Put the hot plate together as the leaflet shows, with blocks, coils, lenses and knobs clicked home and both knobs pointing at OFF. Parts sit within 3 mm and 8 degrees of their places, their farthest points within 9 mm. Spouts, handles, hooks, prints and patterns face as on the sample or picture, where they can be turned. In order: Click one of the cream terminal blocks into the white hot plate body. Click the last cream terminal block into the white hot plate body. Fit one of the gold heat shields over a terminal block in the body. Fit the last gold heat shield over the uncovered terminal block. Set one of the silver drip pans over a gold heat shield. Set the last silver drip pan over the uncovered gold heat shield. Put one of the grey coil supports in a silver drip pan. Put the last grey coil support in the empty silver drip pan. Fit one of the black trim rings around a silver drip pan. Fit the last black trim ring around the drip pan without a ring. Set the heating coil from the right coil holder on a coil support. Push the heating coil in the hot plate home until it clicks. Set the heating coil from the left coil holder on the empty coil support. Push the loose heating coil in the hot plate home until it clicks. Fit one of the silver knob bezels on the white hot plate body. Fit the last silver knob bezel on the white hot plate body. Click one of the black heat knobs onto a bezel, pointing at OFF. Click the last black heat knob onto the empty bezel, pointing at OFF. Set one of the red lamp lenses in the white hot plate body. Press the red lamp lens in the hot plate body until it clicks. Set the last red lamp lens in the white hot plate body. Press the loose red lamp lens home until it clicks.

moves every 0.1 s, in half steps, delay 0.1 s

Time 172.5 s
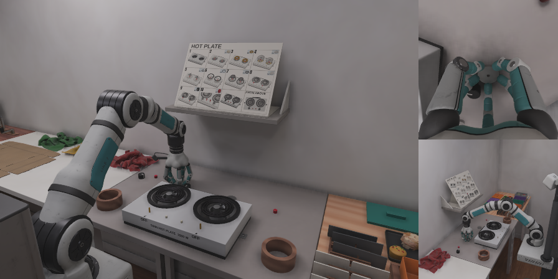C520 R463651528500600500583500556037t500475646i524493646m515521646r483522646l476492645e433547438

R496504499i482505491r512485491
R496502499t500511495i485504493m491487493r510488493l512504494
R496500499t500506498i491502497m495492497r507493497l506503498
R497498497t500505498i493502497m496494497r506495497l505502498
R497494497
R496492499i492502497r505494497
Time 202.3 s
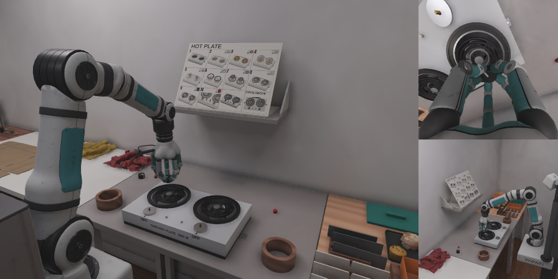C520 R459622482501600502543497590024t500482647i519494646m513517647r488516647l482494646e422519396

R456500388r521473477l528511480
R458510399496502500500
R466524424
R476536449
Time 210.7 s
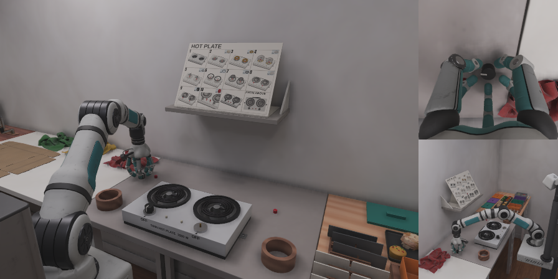C520 R418649546500600500486500599046t500469646i530490647m518525647r482525647l471491647e413556448

Rt500505500i495502500m497496500r503496500l505501500
Rt500505500i495502500m497496500r503496500l505502500
R496502499t500505500i495502500m497496500r503496500l505502500
Rt500505500i495501500m497496500r503496500l505502500
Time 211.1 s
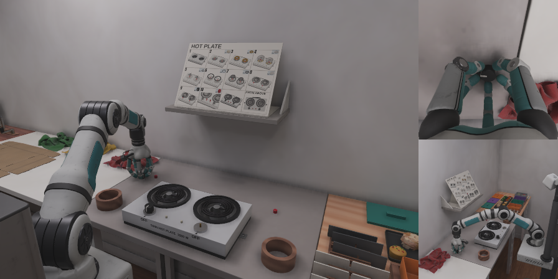C520 R418650546500600500486500599036t500475646i525492647m515521647r485521647l475492647e413556448

Rt500505500i494501500m497496500r503496500l505502500
Rt500505500i494501500m497496500r503495500l505502500
Rt500501500i498501499m499498499r501498499l502501499
Rt500509495i487505492m492488492r509488492l514504492
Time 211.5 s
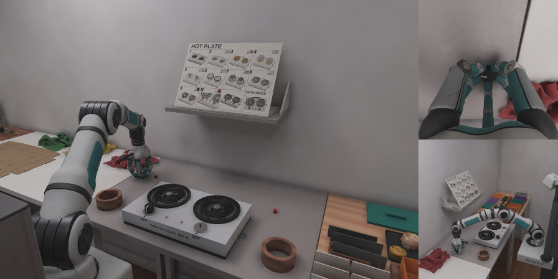C520 R418650546500600500486500599027t500480647i520493648m513518648r487518648l480494648e413556448

Rt500517489i476508483m485479483r516479483l525507483
Rt500523485i469510477m481474478r519474478l531510478
R499500497t500522486i470510478
R499490497i471509479l529510479
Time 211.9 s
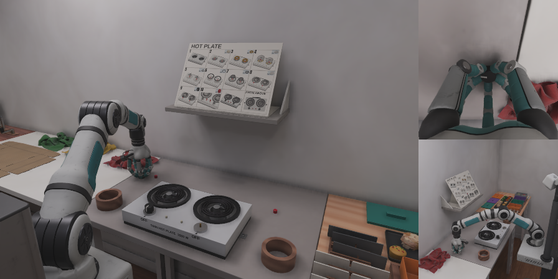C520 R418650546500600500486500599024t500481646i519494646m512516646r488516646l481494646e413557448

R499476497t500521487
R504460489500502500500l529509479
R511448476500508500500
R526448452498516499500
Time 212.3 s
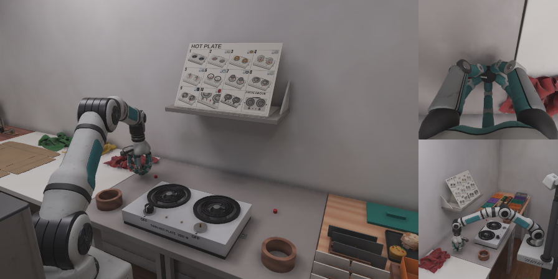C520 R419643545500600501487499599024t500481646i519494646m512516646r488516646l481494646e414554446

R540454432498524499500
R551462414500532500500
R560470403500534500500
R561474399498536499500
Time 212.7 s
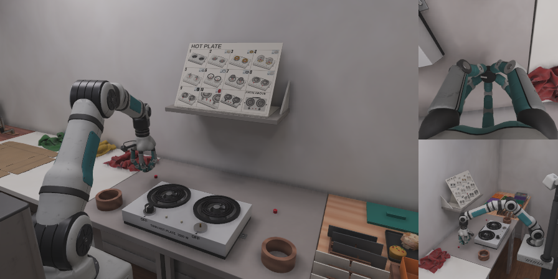C520 R429633528500600501508499600024t500481646i519494646m512516646r488516646l481494646e417539434

R561478399498536499500
R563480400498536499500
R564482398498538499500
R562482397498538499500
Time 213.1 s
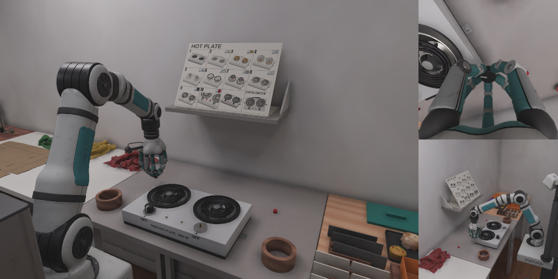C520 R444628506500600500535500594024t500481646i519494646m512516646r488516646l481494646e421527416

R562484397498536499500
R563486400498536499500
R563486400499536497500
R564486398499536497500
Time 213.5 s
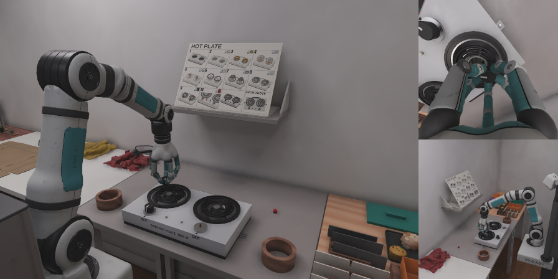C520 R459624483500600500560500580024t500481646i519494646m512516646r488516646l481494646e422520398

R562486397498538499500
R564488398498538499500
R563488400498536499500
R563490400498536499500
